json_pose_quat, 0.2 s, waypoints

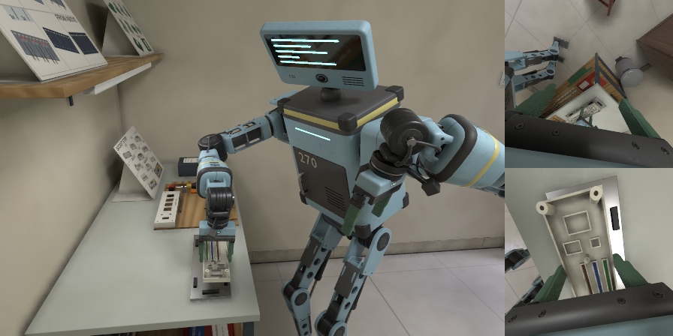R 489 -24 59, 7 -1 -100, 91 -40 7, 79. L 341 401 363, 4 -25 -97, 98 18 0, 110. Base. Camera 881 819 715, -49 -79 -35, -85 52 2
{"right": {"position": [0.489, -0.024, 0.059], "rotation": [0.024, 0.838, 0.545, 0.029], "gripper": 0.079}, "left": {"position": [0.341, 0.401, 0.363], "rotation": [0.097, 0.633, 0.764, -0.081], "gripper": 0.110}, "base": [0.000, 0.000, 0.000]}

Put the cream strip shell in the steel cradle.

{"right": {"position": [0.490, -0.023, 0.056], "rotation": [0.025, 0.837, 0.545, 0.029], "gripper": 0.069}, "left": {"position": [0.341, 0.401, 0.362], "rotation": [0.094, 0.628, 0.768, -0.081]}}
